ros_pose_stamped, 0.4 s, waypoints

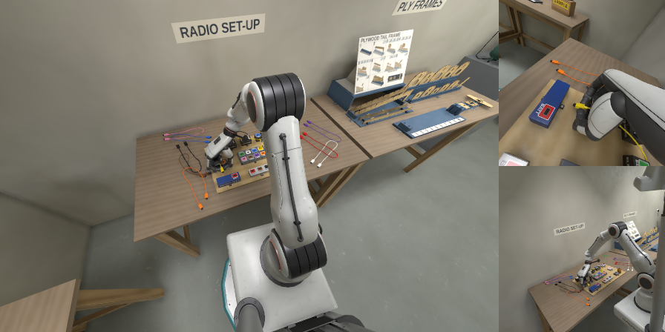R 512 155 10, -25 -3 -97, -10 99 -1, 0, tips 27 51 154, 26 80 155, 9 61 93, -14 58 83, -30 58 75. Base. Camera 12 139 714, 57 -14 -81, -25 -97 0
pose: {position: {x: 0.5118, y: 0.1547, z: 0.0101}, orientation: {x: 0.050, y: -0.990, z: 0.010, w: 0.129}}
gripper: {position: 0.0000}
thumb: {thumb_x: 0.0266, thumb_y: 0.0515, thumb_z: 0.1537}
index: {index_x: 0.0260, index_y: 0.0801, index_z: 0.1552}
middle: {middle_x: 0.0095, middle_y: 0.0614, middle_z: 0.0931}
ring: {ring_x: -0.0139, ring_y: 0.0575, ring_z: 0.0826}
little: {little_x: -0.0304, little_y: 0.0577, little_z: 0.0747}
base: {forward: 0.0000, left: 0.0000, turn_left: 0.000}

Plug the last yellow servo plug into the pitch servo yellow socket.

pose: {position: {x: 0.5050, y: 0.1539, z: 0.0387}, orientation: {x: 0.053, y: -0.990, z: 0.009, w: 0.130}}
thumb: {thumb_x: 0.0271, thumb_y: 0.0697, thumb_z: 0.1451}
index: {index_x: 0.0294, index_y: 0.0642, index_z: 0.1467}
middle: {middle_x: 0.0095, middle_y: 0.0644, middle_z: 0.0881}
ring: {ring_x: -0.0143, ring_y: 0.0602, ring_z: 0.0790}
little: {little_x: -0.0309, little_y: 0.0596, little_z: 0.0716}
base: {forward: 0.0000, left: 0.0001, turn_left: 0.000}
